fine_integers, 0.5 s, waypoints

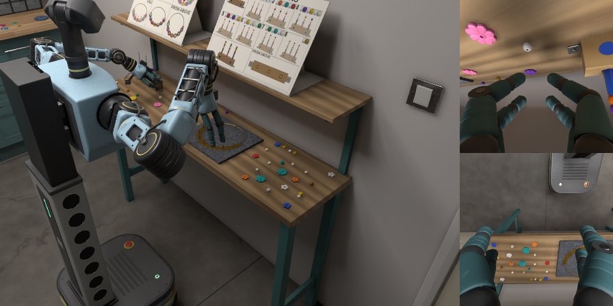R 251 -350 1072, 0 0 -100, 0 100 0, 112, tips 19 -66 131, 19 66 131, -19 66 131, -19 -66 131. L 542 376 884, 67 -32 -67, 43 90 0, 28, tips 18 22 131, 19 -22 131, -19 -22 131, -19 22 131. Base. Camera -361 -1140 1706, 55 60 -58, 74 -67 1
25085,-34983,107153,-39,-31386,-53,11170,1852,-6587,13115,1857,6571,13121,-1857,6572,13121,-1857,-6575,13119,54222,37588,88409,5101,22550,-2273,2762,1830,2185,13132,1857,-2198,13083,-1857,-2222,13080,-1857,2161,13114,0,0,0

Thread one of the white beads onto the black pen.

25075,-34979,107154,-39,-31387,-52,11170,1852,-6583,13117,1857,6567,13123,-1857,6567,13123,-1857,-6567,13123,54024,36037,87648,5977,22526,-2617,2739,1829,2187,13129,1857,-2206,13078,-1857,-2229,13075,-1857,2205,13111,2,1,1
